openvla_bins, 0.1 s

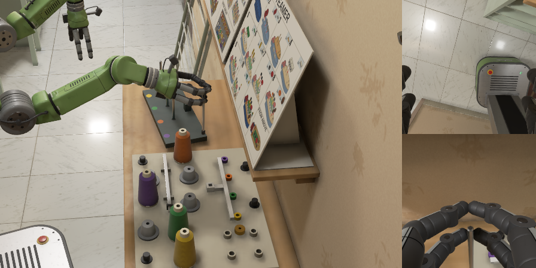R 10 -120 1657, 93 23 27, 8 61 -79, 0, tips 18 -7 146, 18 7 146, -18 11 147, -18 -8 147. L -437 -319 2060, -2 79 61, 38 57 -73, 126, tips 18 74 147, 18 -74 147, -18 -74 147, -18 74 147. Base. Camera 1144, 1 -79 -61

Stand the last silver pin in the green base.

117 124 139 128 127 127 0 128 128 128 128 128 128 128 128 128 128 128 128 128 128 128 128 128 128 255 128 128 128 128 128 128 128 128 128 128 128 128 128 128 128
